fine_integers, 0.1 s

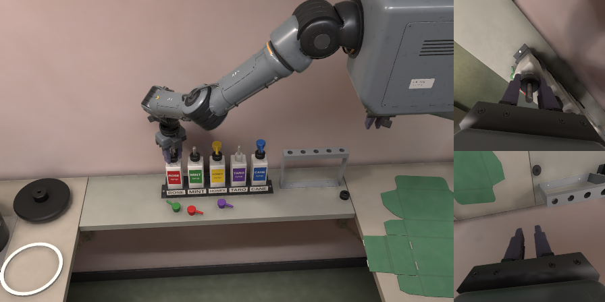R 305 -83 304, 26 1 -96, 0 100 1, 24. L 301 614 188, 0 0 -100, 56 -83 0, 36. Base. Camera -850 507 1336, 71 -5 -70, -7 -100 1
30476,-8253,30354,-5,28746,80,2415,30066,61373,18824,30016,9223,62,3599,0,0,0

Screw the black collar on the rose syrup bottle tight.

30429,-8229,30344,-4,28750,84,2415,29982,61405,18824,30089,9087,-18,2596,-4,19,1
